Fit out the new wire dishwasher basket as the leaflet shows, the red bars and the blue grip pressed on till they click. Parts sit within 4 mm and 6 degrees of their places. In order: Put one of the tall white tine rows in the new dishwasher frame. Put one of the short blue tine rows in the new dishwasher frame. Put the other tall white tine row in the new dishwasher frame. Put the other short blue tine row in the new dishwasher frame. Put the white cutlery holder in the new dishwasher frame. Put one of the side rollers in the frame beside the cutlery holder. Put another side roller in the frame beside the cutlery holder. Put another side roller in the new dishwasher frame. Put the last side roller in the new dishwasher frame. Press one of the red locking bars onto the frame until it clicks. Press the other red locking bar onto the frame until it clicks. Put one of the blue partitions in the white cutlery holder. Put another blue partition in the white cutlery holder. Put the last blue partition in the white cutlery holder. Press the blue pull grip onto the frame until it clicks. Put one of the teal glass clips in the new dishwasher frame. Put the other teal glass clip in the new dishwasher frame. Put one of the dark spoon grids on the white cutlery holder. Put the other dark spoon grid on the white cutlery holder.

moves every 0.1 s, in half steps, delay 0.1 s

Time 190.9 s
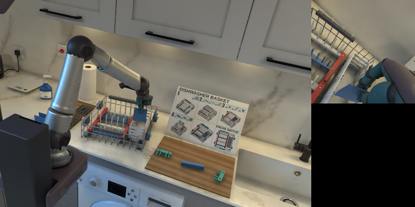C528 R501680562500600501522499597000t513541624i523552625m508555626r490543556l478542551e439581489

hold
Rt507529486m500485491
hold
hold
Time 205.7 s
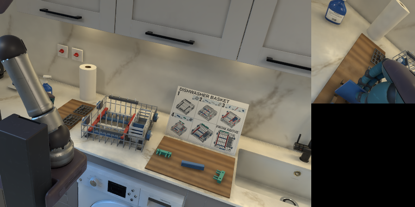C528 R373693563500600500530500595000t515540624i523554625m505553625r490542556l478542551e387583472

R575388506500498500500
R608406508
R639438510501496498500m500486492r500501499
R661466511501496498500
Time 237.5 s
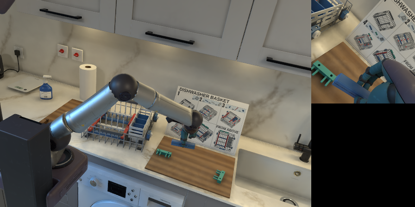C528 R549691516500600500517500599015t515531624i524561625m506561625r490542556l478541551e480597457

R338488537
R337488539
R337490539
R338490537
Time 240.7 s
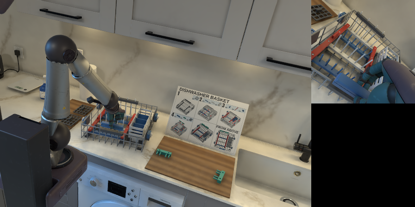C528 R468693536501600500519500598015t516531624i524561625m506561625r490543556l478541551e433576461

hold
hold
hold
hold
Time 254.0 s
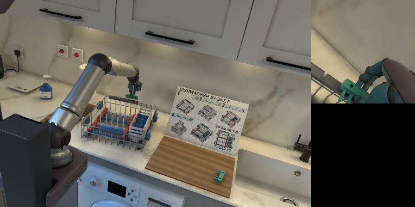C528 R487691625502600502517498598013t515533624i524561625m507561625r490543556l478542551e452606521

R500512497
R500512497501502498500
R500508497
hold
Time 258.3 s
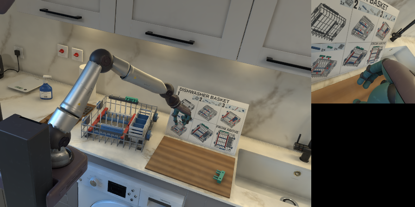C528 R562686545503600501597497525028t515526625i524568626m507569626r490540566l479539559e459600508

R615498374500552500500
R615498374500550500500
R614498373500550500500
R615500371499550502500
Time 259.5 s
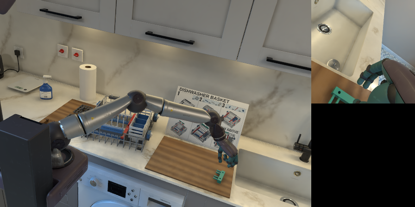C528 R610705494499600500589500454028t515526625i524568626m507569626r490540566l479539559e497640499

R500544497
hold
hold
hold
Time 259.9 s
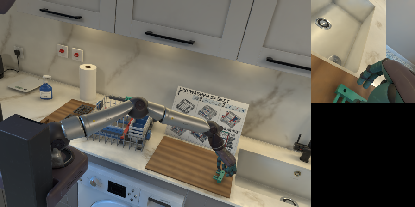C528 R610713493500600500588500453028t515526625i524568626m507569626r490540566l479539559e498643499

hold
hold
R496498499
R493496500
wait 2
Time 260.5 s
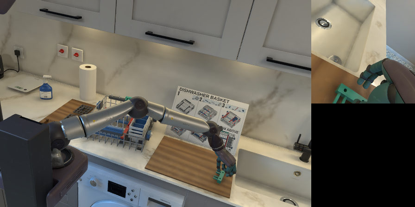C528 R610713493500600500588500453028t515526625i524568626m507569626r490540566l479539559e497642500

hold
hold
R496516499
R496534499
R496544499500502500500
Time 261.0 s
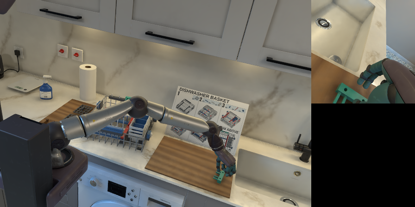C528 R610715493500600500588500453028t515526625i524568626m507569626r490540566l479539559e497643500

R497540498
R497524498
R497512498
hold
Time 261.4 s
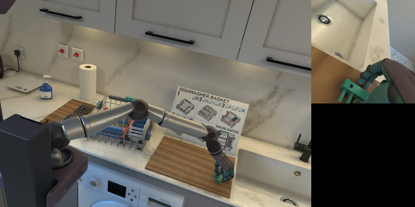C528 R610721493500600500588500453028t515526625i524568626m507569626r490540566l479539559e498646500

Rt500506500i500494500m500494500
hold
Rt500506500i500494500m500494500
Rt500505500i500494500m500494500
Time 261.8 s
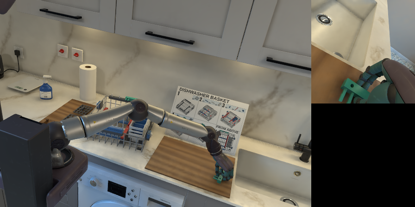C528 R610721493500600500588500453016t515531625i524562626m507562626r490540566l479539559e498646500

Rt500500499i500494500m500494500
Rt500505498i499498499m499498498
Rt501512496i499497498m499497497r500500498l500500498
Rt502518495i499496498m499495497r500500497
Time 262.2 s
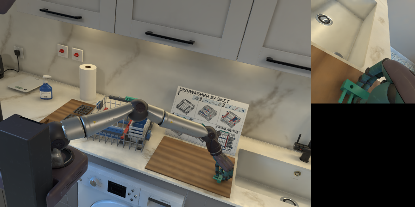C528 R610721493500600500588500453014t515531624i524561626m506561625r490540565l479539559e498646500

R497494498i499494498r500500497l500500497
R497484498t501514496i499493498m500493497r500500497
R498472499r500500497l501501498
R497464500r500500497l501501498e495488504
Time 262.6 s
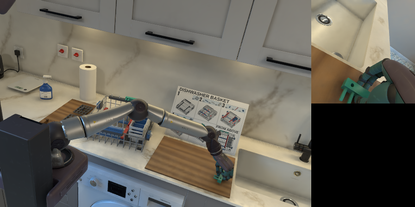C528 R610719493500600500588500452013t515533624i524561626m506561625r490540561l479540556e498645500

R497462500e495488504
R496472499r500501497l500500498
hold
Rr500501498l500500498
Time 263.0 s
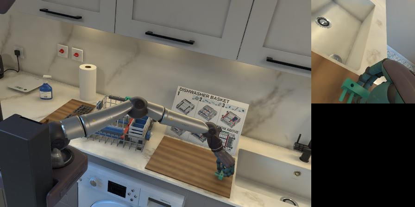C528 R609715493500600500588500452013t515533624i524561626m506561625r490541558l479540553e497643501

R498496499
Rr499501498l500501498
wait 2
R496472499
R492446504500498500500
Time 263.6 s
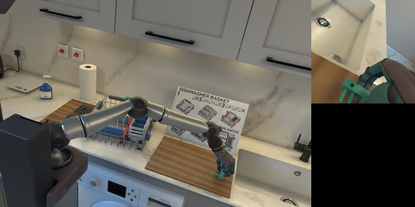C528 R610715493500600500588500453013t515533624i524561626m506561625r490542556l478541551e497643501

R475418521501492498500
R452408542500482500500
R422422569500472500500
R396444590500464500500
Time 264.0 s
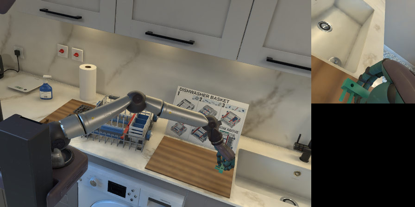C528 R606703497500600500591500457013t515533624i524561626m506561625r490542556l478541551e490630505

R380470605500460500500
R374480611500458500500
R373486612500456500500
R373488612502456501500
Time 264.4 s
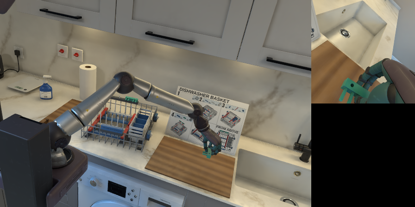C528 R585697516501600500598499482013t515533624i524561626m506561625r490542556l478541551e474614511

R373488612502454501500
R373488612502456501500
R373488612500456500500t501513496i498492497r500501500
R373488612499456502500
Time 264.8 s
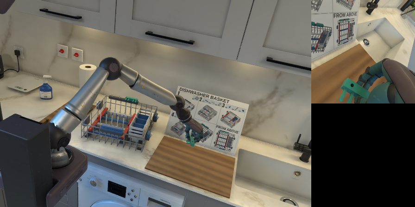C528 R567695532500600501600500503013t515533624i524561626m506561625r490542556l478541551e460603512

R374488613500456503500
R375488612500454503500
R375486612502454501500
R374488611502456501500
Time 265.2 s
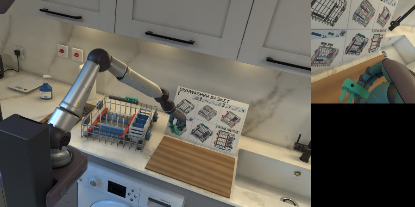C528 R547694551500600500596500528013t515533624i523561625m506561625r490543556l478541551e450596510

R374486611502456501500
R374488611502456501500
R375488612500456500500
R375488612501456498500
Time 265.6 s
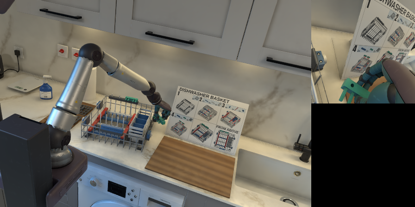C528 R524692572499600501584500554013t515533624i523561625m506561625r490543556l478541551e443593509

R375488612503456500500e467498508
R375488612502456501500
R375488612502456501500
R375488612502454501500
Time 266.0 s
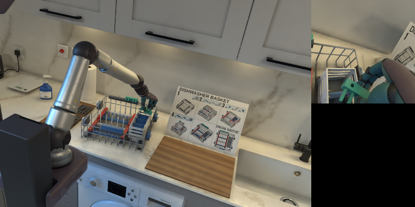C528 R506690588499600501571500571013t515533624i523561625m506561625r490543556l478541551e437593511

R375488612502454501500
R377486610503456500500
R375486612503456500500
R377488610503456500500
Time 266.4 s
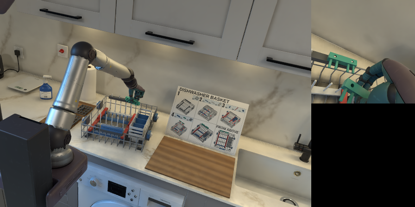C528 R486688607499600501550499586013t515533624i523561625m506561625r490543556l478541551e436595514

R377488610502456501500
R384492603502458501500
R408510581502468501500
R438528554502478501500
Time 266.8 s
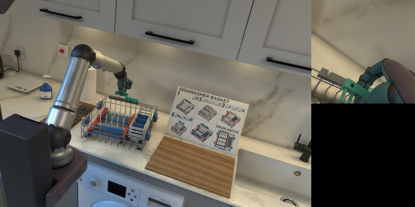C528 R466687625499600501528499596013t515533624i523561625m506561625r490543556l478541551e435601521

R469528525
R488516509
hold
hold
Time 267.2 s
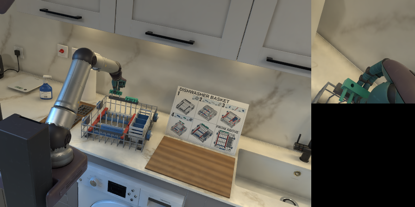C528 R460691630498600501521499598013t515533624i523561625m506561625r490543556l478541551e435604524

hold
hold
R502500497
R504500495
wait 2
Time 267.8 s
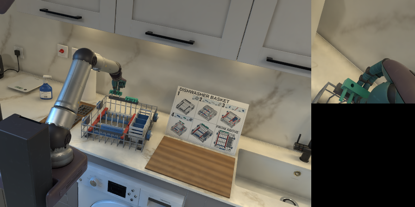C528 R461691630498600502522499598013t515533624i523561625m506561625r490543556l478541551e436604524

R502498497
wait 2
R501502498500498497500
R501506498
R501512498
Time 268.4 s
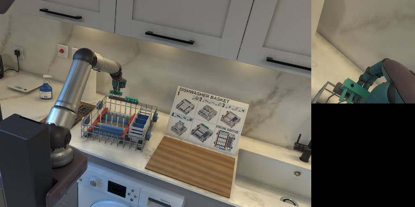C528 R461692630499600501521499598013t515533624i523561625m506561625r490543556l478541551e436604524

R501516498
R501514498
hold
hold
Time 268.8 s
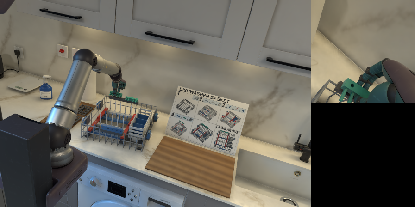C528 R461694630500600501521499598013t515533624i523561625m506561625r490543556l478541551e436605525

hold
R501504496
R501510496
R501514496
R501514498
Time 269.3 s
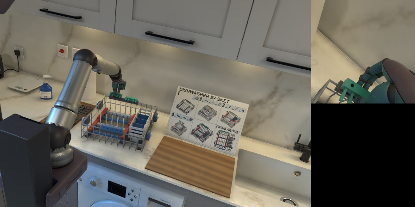C528 R461695630500600501521499598013t515533624i523561625m506561625r490543556l478541551e436606525

R501510498
hold
hold
hold
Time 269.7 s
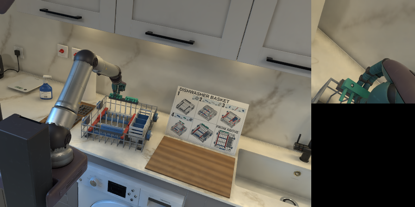C528 R461697630499600501521499598013t515533624i523561625m506561625r490543556l478541551e436606526

Rt500510497i499494498m500496498
Rt500503499i500498499m500498499
Rt500499500i500501500m500501500
Rt500497500i500503500m500503500
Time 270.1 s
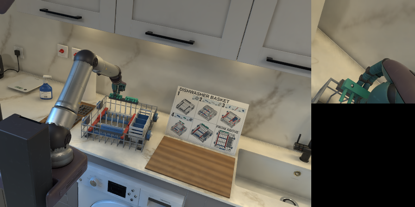C528 R461697630500600501521499598016t515531624i524562625m507562625r490543556l478541551e436606526

Rt500495500i500505500m500505500
hold
Rr500498502l500499502
Rm500501500r500498506l500498505
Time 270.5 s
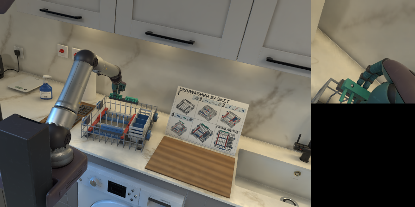C528 R461697630500600501521499598025t514527624i524566625m507567625r490541557l478541552e436606526

Ri500501500r500500505l500499504
R501490496r500500503
R501480496r500500502l501500502
R501470496r500500502
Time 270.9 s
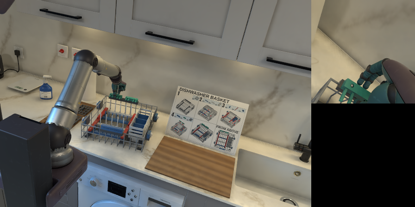C528 R461696630499600501521499598025t514527624i524567625m507567625r490541562l478540556e436606525

R500470497r500500502l500500502
R500476497r500500502l500500502
Rr500500502
hold
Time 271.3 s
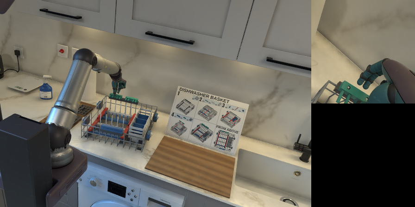C528 R461692630500600501521499598025t514527624i524567625m507567625r490541564l478540558e436604524

Rr500499501l501500501
Rr500499501
Rl500499501
Rt501499501i500502501
Rt500491502i499511503m499492494
Rt500477502i497525502m498481478
Rt500468499i495531498m499480463
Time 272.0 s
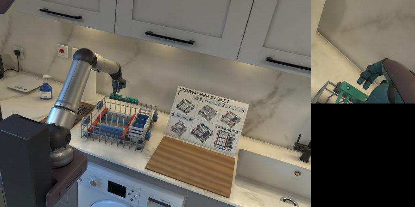C528 R461692630500600501521499598037t515516626i523580628m504557616r490540566l478539560e436604524

Rt501471497i495525496m502489462
Ri494514496m501496474
Rt500493498m500499489
Rm500499495
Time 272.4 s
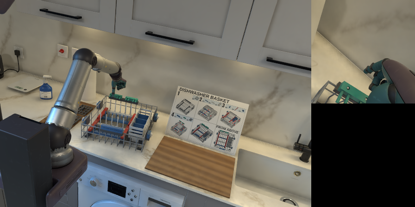C528 R461692630500600501521499598071t515489623i516605624m506545578r490540566l478539560e436604524

hold
R492500494t500511501i500489501
R476502489i500488501
R455506484500502500500t500514500i500488500
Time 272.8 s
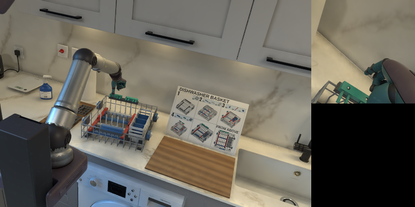C528 R460692630499600501521499598057t515497624i515594626m506544575r490540566l478539560e435604524

R434508479500504500500t500512500i500490500
R419510475500506500500t500513500i500489500
R407512471500506500500t500514500i500488500
R401514469498506499500t500502500i500500499
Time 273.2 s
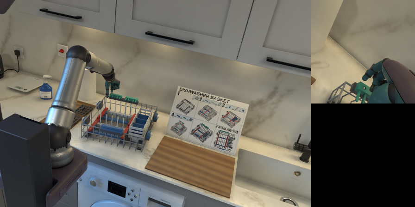C528 R448694626499600501523499597035t515512624i515580626m506544575r490540566l478539560e426601522

R399514468498506499500t500506500i500496500m500499499r500500499l501500499
R399512468498506499500t501509499i501492499m500500497r500500497l501500497
R399514468500506500500t500502500i500495500m500499500r500500501l501500500
R401518469500506500500t500501500i500498500m500500501r500500501l500500501
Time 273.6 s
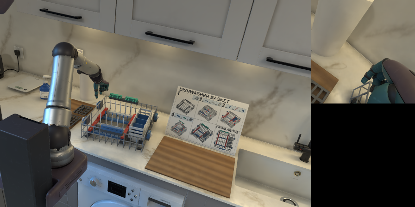C528 R431697622500600501527499596024t516520624i516574625m506544573r490540564l479539558e412599519

R407530471500506500500t500505500i500494500m501500500r500500501l500501500
R417542474498506499500t500502500i500498500m500501500l500501500
R431552476t500499500i500502500m500500501r500500501l500500501
R449558482498504499500r500500501
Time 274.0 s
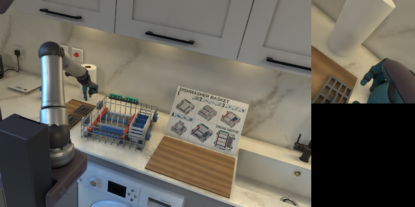C528 R415704617500600500530500595023t515520624i515574625m506544574r490540566l479539559e400601518

R469558487
R486548492
R494528495
hold
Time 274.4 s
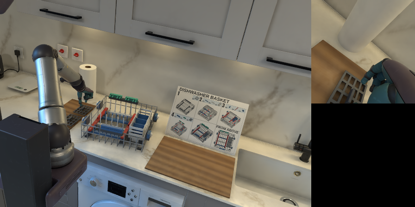C528 R413711617501600500531500595025t515519624i515575625m506543575r490540566l479539560e395605520

hold
hold
hold
R501516498
R501534498500500503500
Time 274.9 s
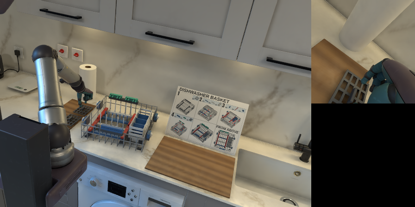C528 R412712616501600500531500595025t515519624i515575625m506543575r490540566l479539560e395605520

R501544498
R502540497
R502524497
hold
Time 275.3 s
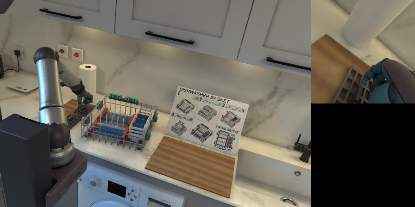C528 R412719617500600500531500595025t515519624i515575625m506543575r490540566l479539560e395609523

hold
Rt500505500i500496500
hold
Rt500505500
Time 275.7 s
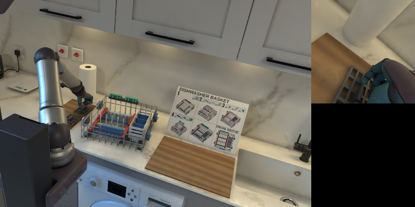C528 R412719616500600500531500595021t515522624i515573625m506543575r490540566l479539560e395609524

Rt500504500i500496500
Rt500499500
Ri500496500
Ri500496500
